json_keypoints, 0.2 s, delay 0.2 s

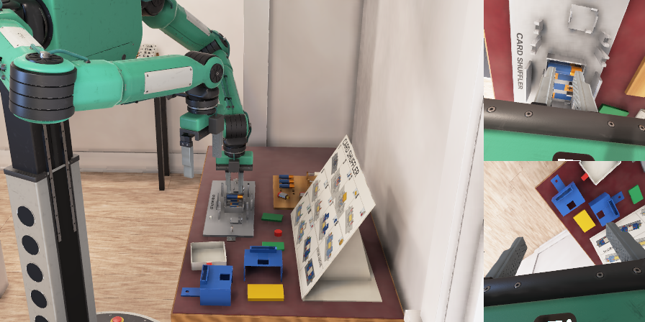R 489 -107 352, 0 0 -100, 0 100 0, 110. L 330 334 50, 0 0 -100, 90 43 0, 25. Base. Camera 1129 -1153 902, -42 81 -41, 89 46 0
{"right": {"points": [489.5, -107.3, 472.0, 489.2, -172.4, 352.1, 489.3, -42.4, 351.9]}, "left": {"points": [329.8, 334.1, 170.2, 350.1, 343.6, 50.2, 310.0, 324.3, 50.1]}, "base": [0.0, 0.0, 0.000]}

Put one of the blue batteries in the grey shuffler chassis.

{"right": {"points": [489.6, -107.3, 471.9, 489.4, -172.3, 351.9, 489.4, -42.3, 351.9]}, "left": {"points": [329.7, 334.0, 162.5, 350.0, 343.6, 42.6, 310.0, 324.4, 42.5]}, "base": [0.0, -0.2, 0.000]}
